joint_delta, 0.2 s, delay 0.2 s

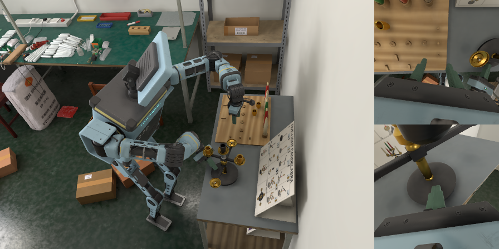R joints 106 -15 -128 92 -141 97 -39, 463 49 32, 81 -24 -54, -29 -96 -1, 0. L joints 107 59 -83 107 -92 93 -129, 474 314 174, 0 0 -100, 6 -100 0, 49. Torso joints 445. Base. Camera 950 -772 1445, -41 54 -73, 86 49 -12

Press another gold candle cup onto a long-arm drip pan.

R498500499497500496499500 L472569478405481448408500
